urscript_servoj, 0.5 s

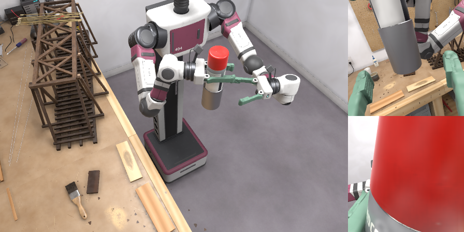R joints 48 25 135 60 -73 -165, 491 -64 557, 54 84 0, 84 -54 0, 38. L joints 59 11 48 -73 100 -75, 492 -6 438, -35 -94 0, -94 35 0, 100. Torso joints 930. Camera 989 -559 1216, -52 29 -80, 49 87 0
servoj([0.8409, 0.4376, 2.3595, 1.0450, -1.2690, -2.8753]) # right
rq_move(157) # right
servoj([1.0276, 0.1905, 0.8435, -1.2703, 1.7534, -1.3037]) # left
rq_move(0) # left
set_torso([0.930])

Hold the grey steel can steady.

servoj([0.8764, 0.3972, 2.3493, 1.0699, -1.2964, -2.8762]) # right
rq_move(182) # right
servoj([1.0244, 0.1912, 0.8509, -1.2691, 1.7531, -1.3003]) # left
